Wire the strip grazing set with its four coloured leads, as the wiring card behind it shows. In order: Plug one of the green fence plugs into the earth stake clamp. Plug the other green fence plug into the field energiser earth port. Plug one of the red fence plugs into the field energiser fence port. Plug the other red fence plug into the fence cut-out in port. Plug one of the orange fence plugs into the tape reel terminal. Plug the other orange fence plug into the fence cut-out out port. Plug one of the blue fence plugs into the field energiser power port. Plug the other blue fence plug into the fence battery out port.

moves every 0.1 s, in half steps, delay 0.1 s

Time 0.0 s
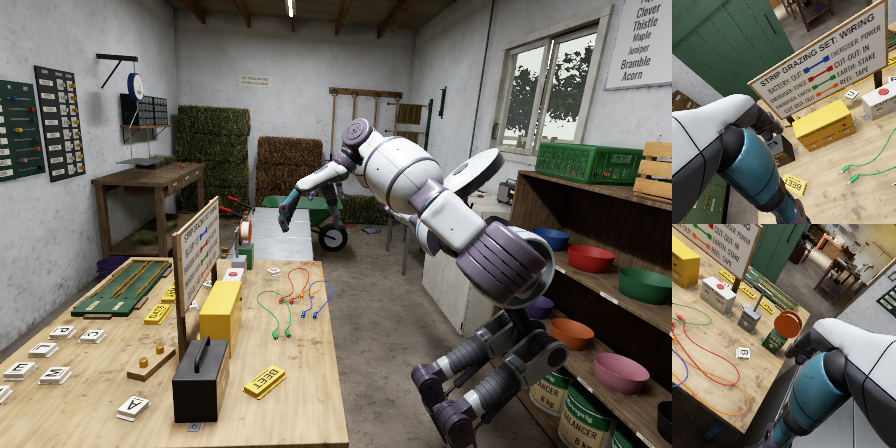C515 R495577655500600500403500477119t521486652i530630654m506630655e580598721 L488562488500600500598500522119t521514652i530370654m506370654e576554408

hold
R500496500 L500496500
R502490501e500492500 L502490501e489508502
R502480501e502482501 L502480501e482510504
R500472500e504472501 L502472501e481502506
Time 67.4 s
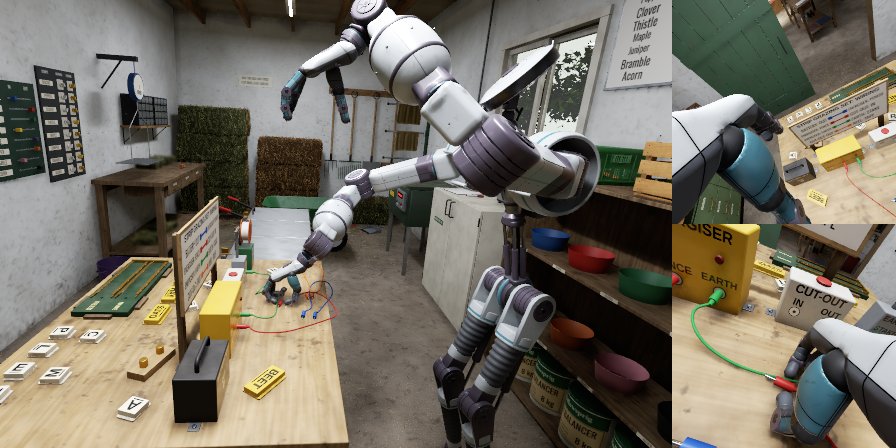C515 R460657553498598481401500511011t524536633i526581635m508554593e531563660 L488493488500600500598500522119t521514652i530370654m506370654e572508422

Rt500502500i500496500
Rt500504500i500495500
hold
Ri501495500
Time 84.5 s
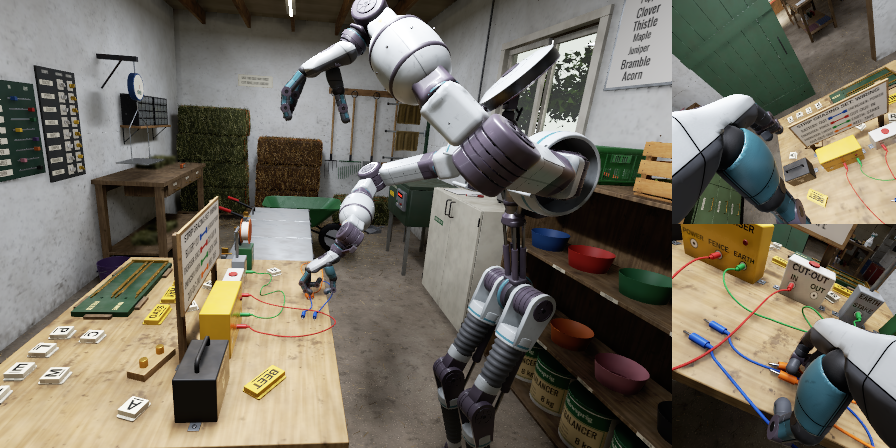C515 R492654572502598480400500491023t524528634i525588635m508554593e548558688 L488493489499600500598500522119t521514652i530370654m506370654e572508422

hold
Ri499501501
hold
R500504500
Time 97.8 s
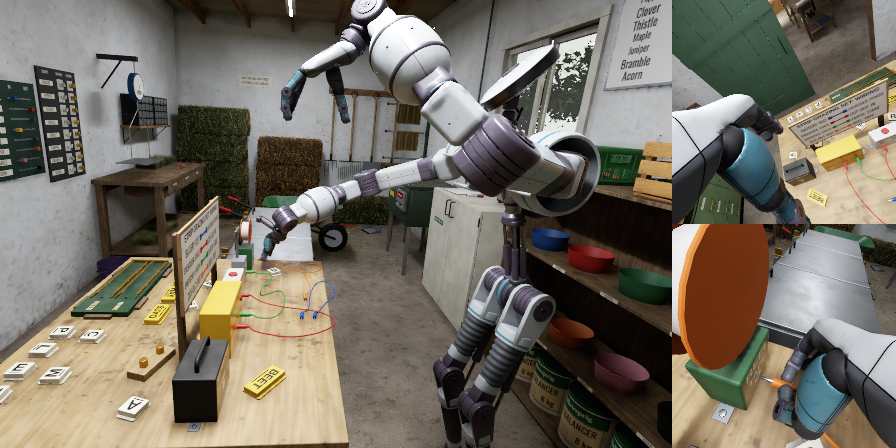C515 R428649638467593484491514599000t525546633i528571636m509556579e541563677 L488493488500600500598500522119t521514652i530370654m506370654e572508422

R491500501
R490498499500502500500
R488498498500506500500
R486498497501510498500
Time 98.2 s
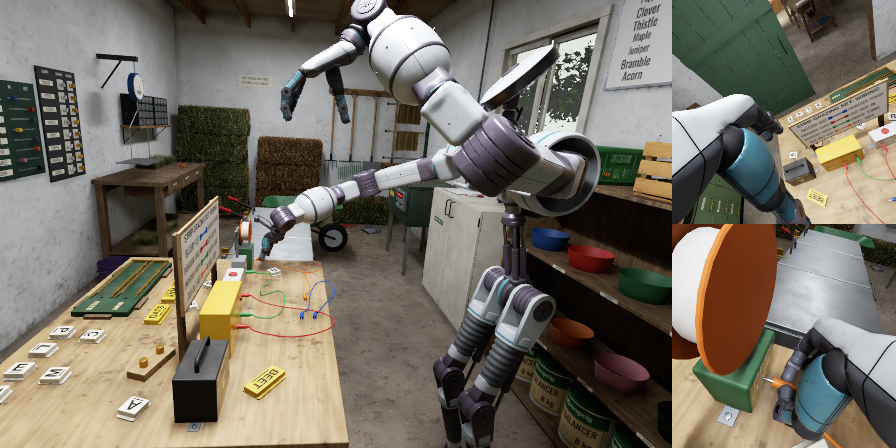C515 R426649638467593484492514599000t525546633i528571636m509556579e540564676 L488493488500600500598500522119t521514652i530370654m506370654e572508422

R482498498501512498500
R479498499501512498500
R479500499501512498500
R479498499501512498500
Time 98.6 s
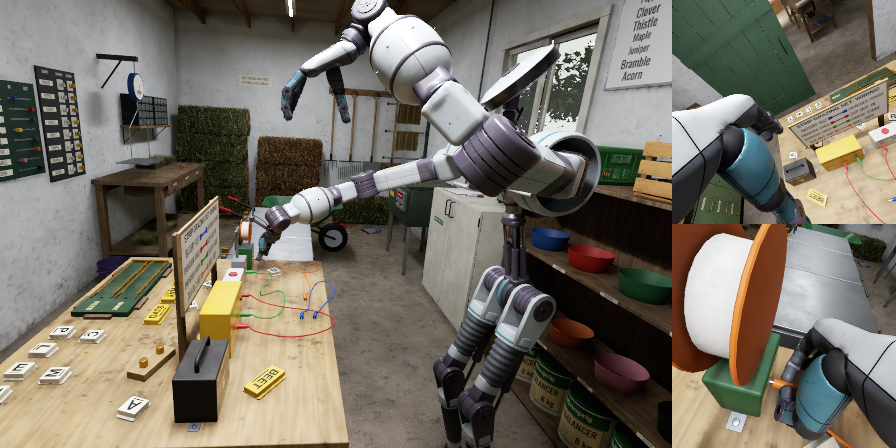C515 R423648637467594487502514599000t522546633i527571636m509556579e537565670 L488493488499600500598501521119t521514652i530370654m506370654e572508422

R477500498501512498500
R481502500
hold
hold
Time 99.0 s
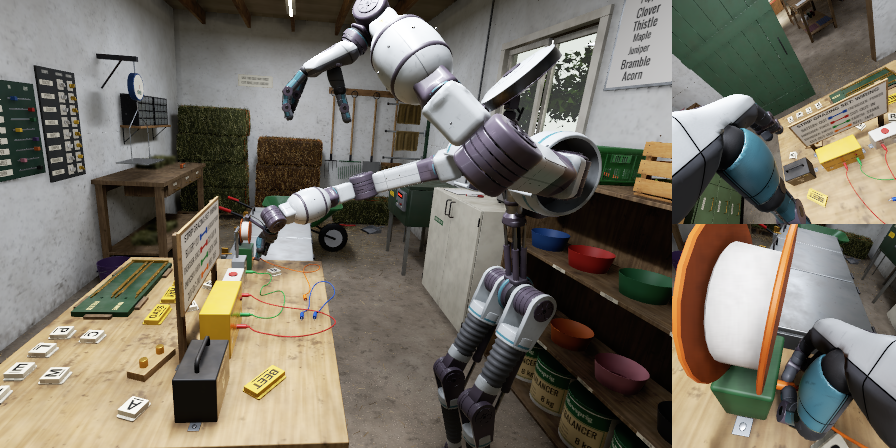C515 R422648637467594489507514599000t521546633i527571636m509556579e535565666 L488493488499600500598501521119t521514652i530370654m506370654e572508422

hold
R491502501499494502500
R497502503499488502500
R501502504499484502500
R503502503499484502500
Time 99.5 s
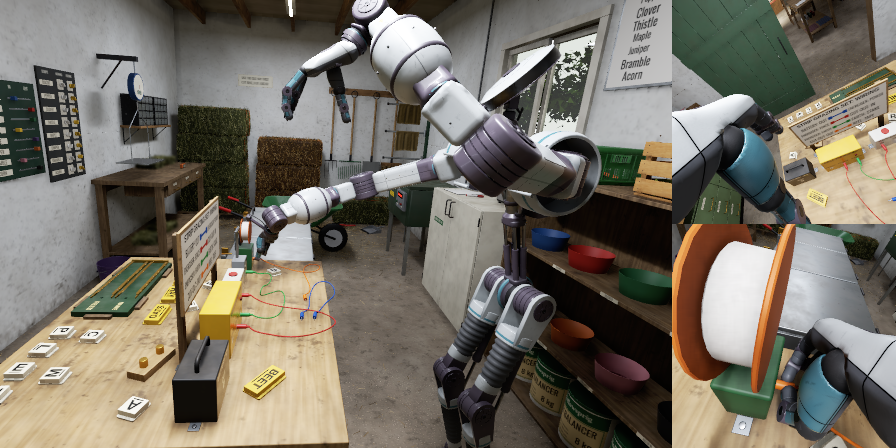C515 R422648637466593488502514599000t521546633i527571636m509556579e536565669 L488493488499600500598501522119t521514652i530370654m506370654e572508422

R504502501
R502502501500496500500
hold
hold
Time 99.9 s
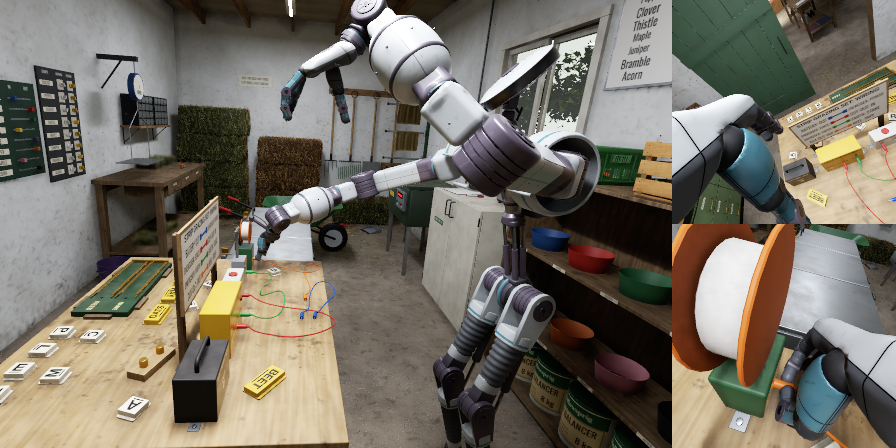C515 R422648637467593485495514599000t522546633i528571636m509556579e538565672 L488493488500600500598500522119t521514652i530370654m506370654e572508422

Rt503514493i503485492
R502500501t499500500i500499500
Rt499499500i498500500
Ri495501499
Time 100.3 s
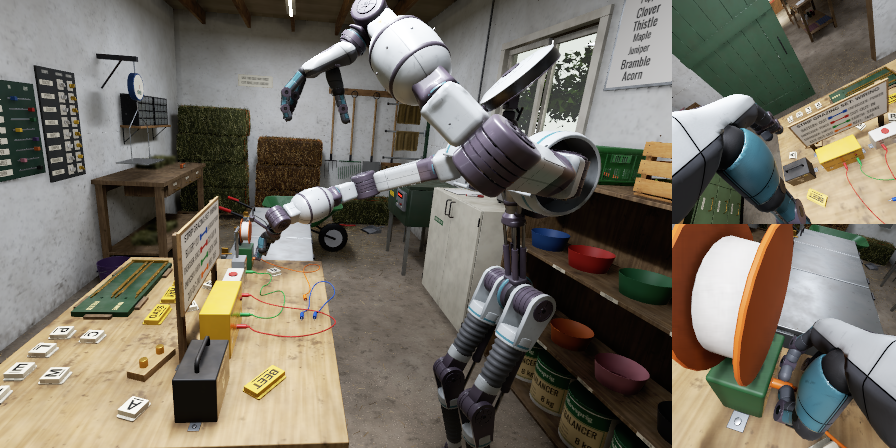C515 R423648637467593485495514599000t524545633i533571637m509556579e538565672 L488493488500600500598500522119t521514652i530370654m506370654e572508422

R500502500500498500500t499499499
Rt500499500i500502500
Rt500495500i499506500m500500501
Rt501491501i498510499m500499506
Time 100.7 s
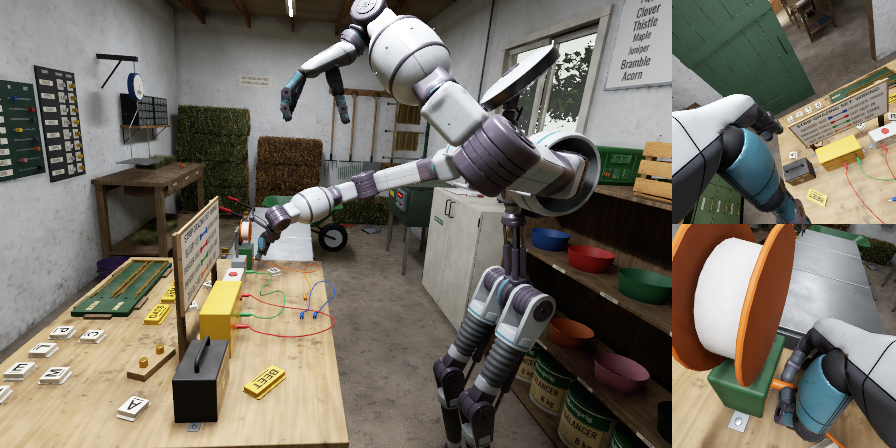C515 R422648637467593485495514599000t522544633i528572637m509556579e538565672 L488493488500600500598500522119t521514652i530370654m506370654e572508422

R500500500t501489500m500498509
Rt501495500i499504499m500498509
Rt501500500m500500507
Ri500499500m500501505
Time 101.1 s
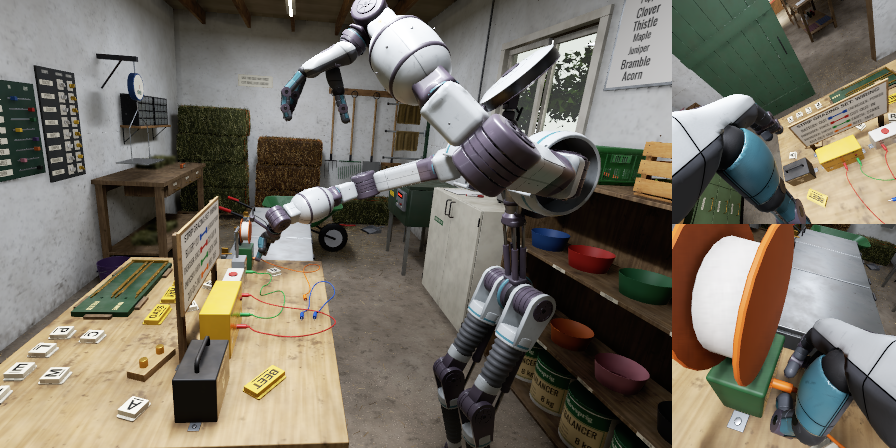C515 R423648637467593485494514599014t523534633i526582636m509554587e538565672 L488493488500600500598500522119t521514652i530370654m506370654e572508422

hold
Rm500500502
hold
hold
R502490501e499490504
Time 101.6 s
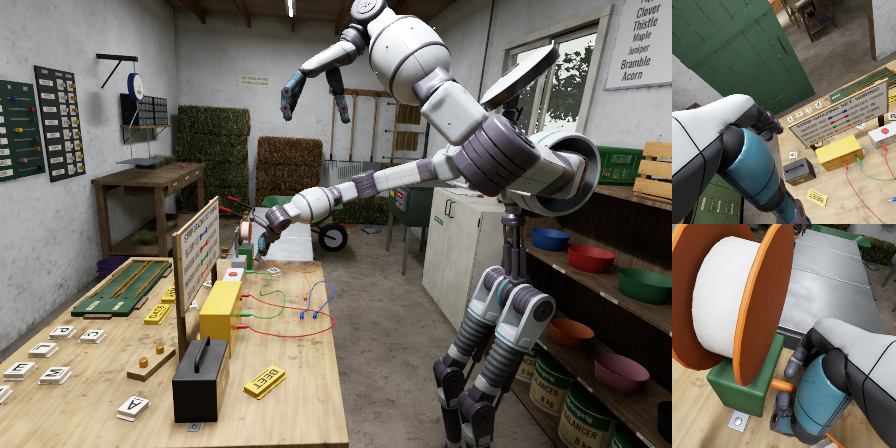C515 R422648637467593485494514599011t524536633i526581636m509554593e538565672 L488493488500600500598500522119t521514652i530370654m506370654e572508422

R504474499e500482511
R516458502e508478526
R541452504e521478543
R561452500501492498500e532474560
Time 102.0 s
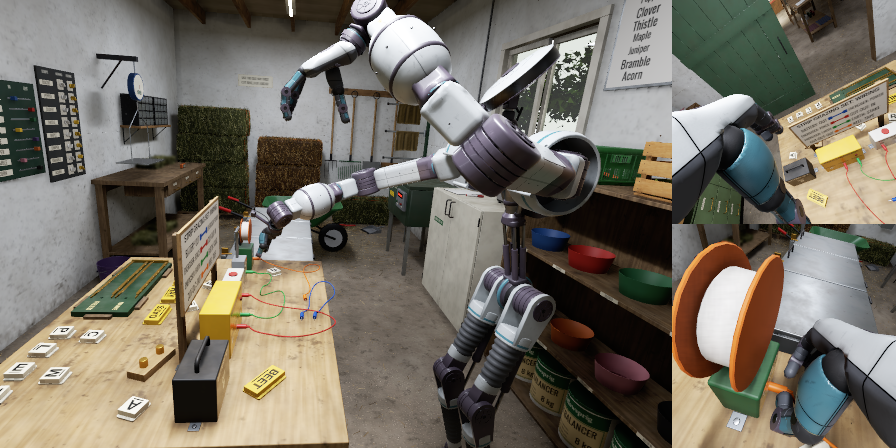C515 R427641637467593485495514599011t524536633i526581636m509554593e540561677 L487493488500600500598500522119t521514652i530370654m506370654e572508422

R573454485501478498500e541472565
R573472468503466497500e538478556
R557486452503462497500e525484536
R543498443503462497500
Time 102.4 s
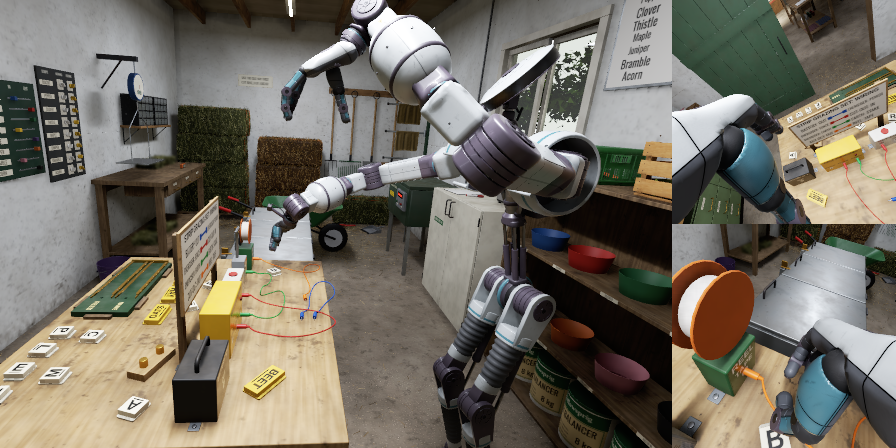C515 R440635633470594482478512597011t524536633i526581636m509554593e546557687 L488493489499600500598501521119t521514652i530370654m506370654e572508422

R534502444503460497500
R531502447503460497500
R530500451503460497500
R532500452503462497500
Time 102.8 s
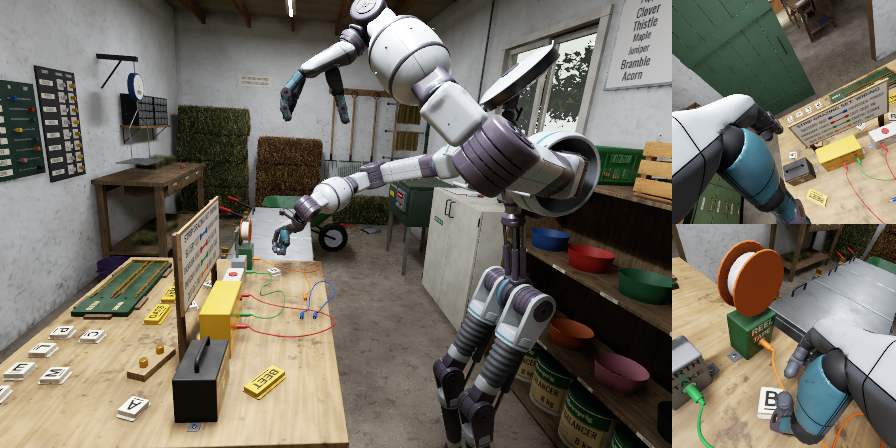C515 R447635621478595478452510587011t524536633i526581636m509554593e549555691 L487493488500600500598500522119t521514652i530370654m506370654e572508422

R529500453503462499500e507490511
R529502455503460499500e507488511
R526502456503460499500e507490511
R529502455504462499500
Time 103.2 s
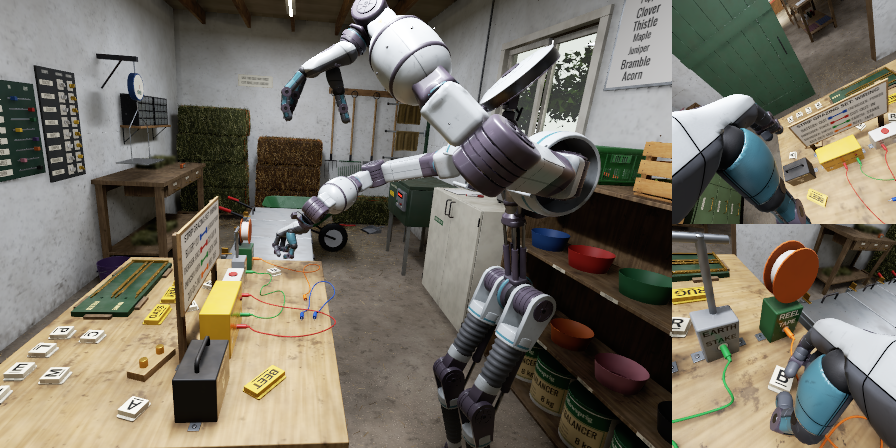C515 R454635612486596475430508571011t524536633i526581636m509554593e551554693 L488493488500600500598500522119t521514652i530370654m506370654e572508422

R529502455504462501500
R529500455504462501500
R529500455502460501500
R529500453502460501500
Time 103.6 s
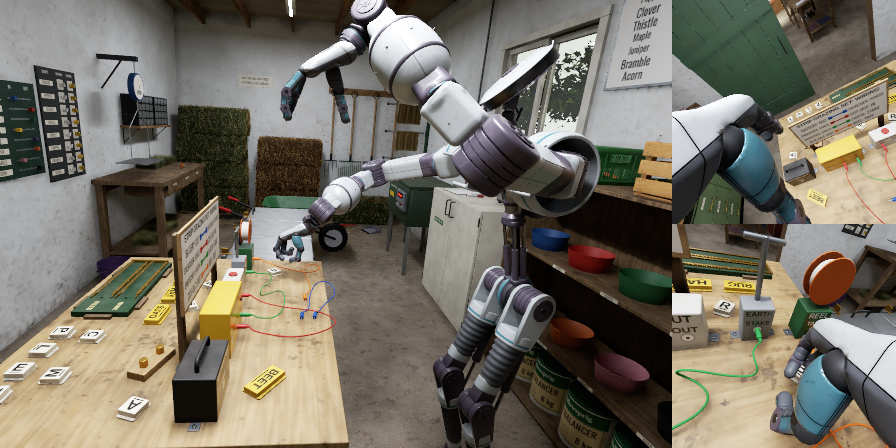C515 R460635602492597476413505549011t524536633i526581636m509554593e552553694 L488493488500600500598500522119t521514652i530370654m506370654e572508422

R529500453504462501500e499492502
R530502451504462501500e496490499
R531500449502462501500
R533502448502462501500
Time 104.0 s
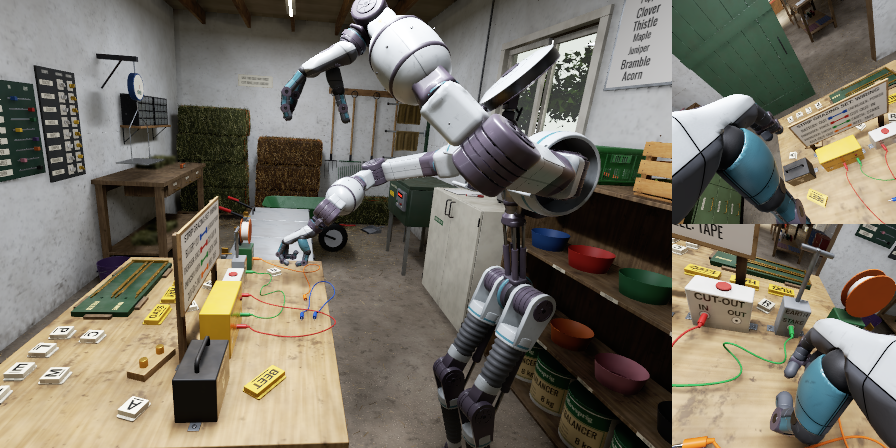C515 R467636592498597478403503522011t524536633i526581636m509554593e551552694 L488493488500600500598500522119t521514652i530370654m506370654e572508422

R537500443501462503500
R538506439503460503500
R540514435503462503500e486504485
R534528444501468503500e485508482
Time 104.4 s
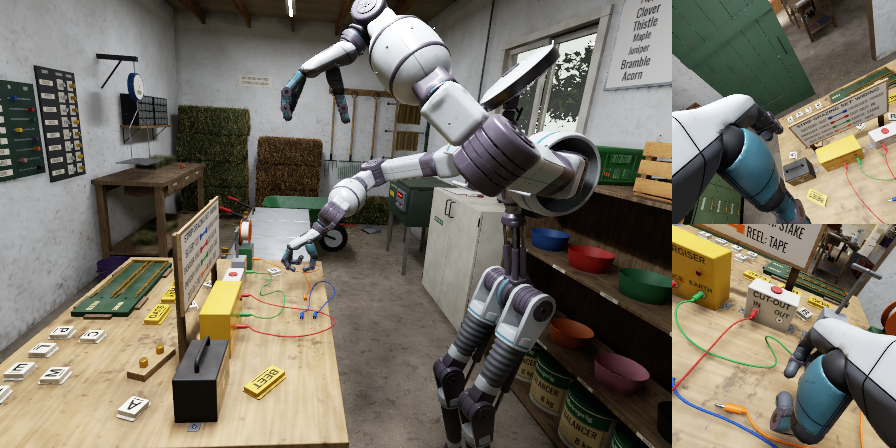C515 R475637578502598481400501491011t524536633i526581636m509554593e549553691 L488493489500600500598500522119t521514652i530370654m506370654e572508422

R523538464499478502500
R512540483500488500500
R504520495
hold
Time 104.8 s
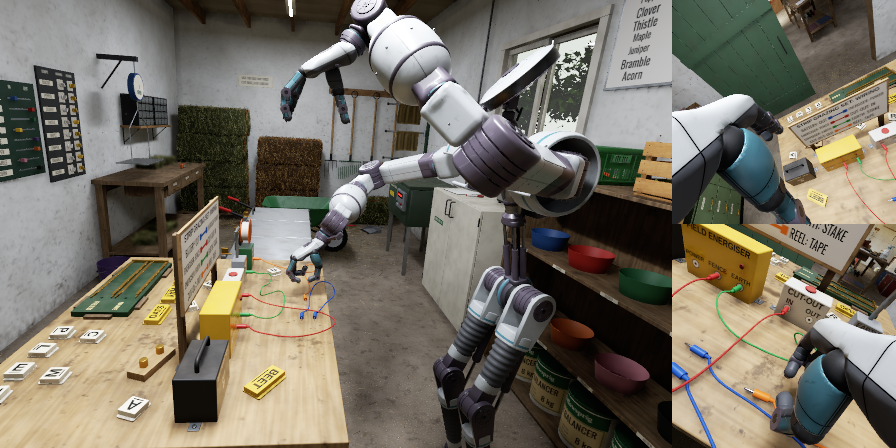C515 R479643573504598481402500480011t524536633i526581636m509554593e548555689 L488493488500600500598500522119t521514652i530370654m506370654e572508422

hold
hold
R501516490498502499500
R503532480496502499500
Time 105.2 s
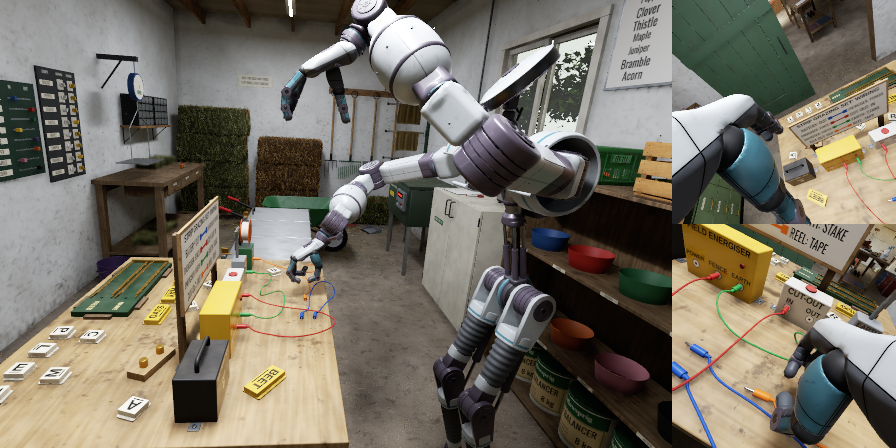C515 R479644573503598481402500481011t524536633i526581636m509554593e548556689 L488493488500600500598500522119t521514652i530370654m506370654e572508422

R507544475494502498500
R504542476
R503540484
R502532494e497514490
